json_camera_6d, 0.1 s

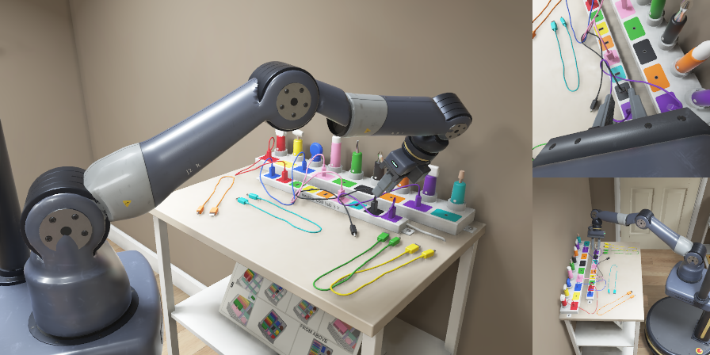R 259 25 999, -34 62 71, 76 -26 59, 28. Base. Camera 481, 0 -93 -37
{"arm": {"position": [0.259, 0.025, 0.999], "rotation": [-0.550, -0.742, 0.385, 0.762, -0.257, 0.594], "gripper": 0.028}, "base": [0.000, 0.000, 0.000]}

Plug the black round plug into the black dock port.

{"arm": {"position": [0.256, -0.001, 0.986], "rotation": [-0.533, -0.658, 0.532, 0.815, -0.229, 0.533], "gripper": 0.019}, "base": [0.000, 0.000, 0.000]}
